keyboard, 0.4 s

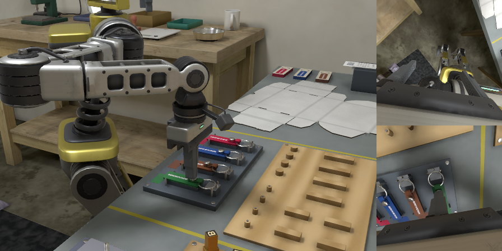R 5 416 738, 1 100 -1, -46 0 -89, 0. L -141 156 1391, 0 100 0, 26 0 -96, 110. Base. Camera 457, 0 39 92, 100 0 0

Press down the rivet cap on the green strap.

R> r5
